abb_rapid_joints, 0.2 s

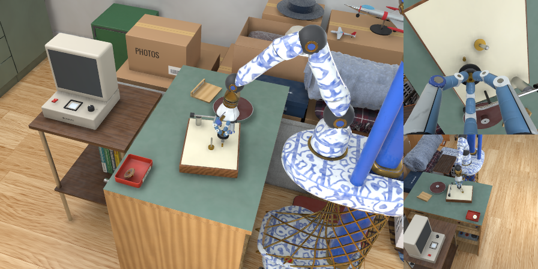R joints -9 23 -4 117 5 35 42, 484 51 949, 9 3 -100, 76 -64 5, 10, tips 0 -14 146, 11 6 146, -11 6 146. Torso joints 566. Base. Camera 227 1250 2070, 21 -70 -68, -95 -31 3
MoveAbsJ [-9.5,23.0,-4.0,116.7,4.8,34.9,42.0], vmax, fine, tool0;
g_MoveTo 9.9;
Set_thumb [0.0,-13.6,145.6];
Set_index [11.1,6.0,145.8];
Set_middle [-11.2,6.0,145.6];
Set_torso [566.0];
Set_base [0.0,0.0,0.0];

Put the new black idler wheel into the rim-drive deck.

MoveAbsJ [-9.2,23.3,-3.9,117.0,5.1,34.2,41.7], vmax, fine, tool0;
g_MoveTo 0.0;
Set_thumb [0.0,-3.6,140.6];
Set_index [0.1,-2.0,138.8];
Set_middle [0.8,-1.0,138.7];
Set_base [0.0,-0.1,0.0];
